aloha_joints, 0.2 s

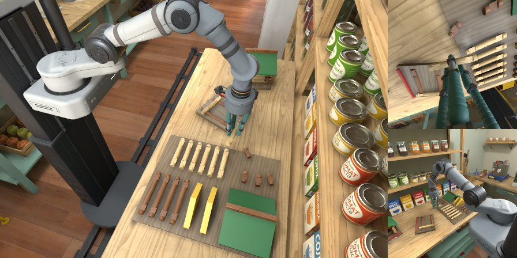R joints -33 28 57 82 -13 48 -26, 630 131 83, 0 0 -100, 32 -95 0, 30. Torso joints 843. Base. Camera 668 -496 814, -20 61 -76, 95 30 -1
[-0.582, 0.482, 0.988, 1.426, -0.218, 0.846, -0.448, 0.23, 0.843, 0.000, 0.000, 0.000]

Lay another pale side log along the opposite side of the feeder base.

[-0.653, 0.460, 1.003, 1.410, -0.220, 0.848, -0.277, 0.17, 0.843, 0.000, 0.000, 0.000]
